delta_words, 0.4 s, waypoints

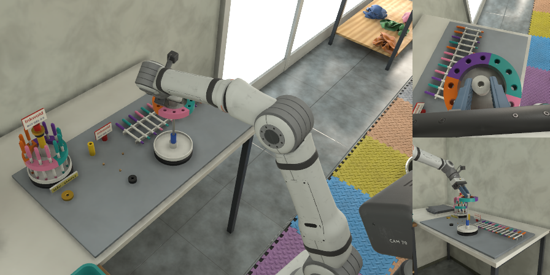R -51 778 950, 21 77 61, 94 1 -33, 28. Base. Camera 1033, 4 70 71, 100 -6 0

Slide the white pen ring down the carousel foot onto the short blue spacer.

R down 61 close 4
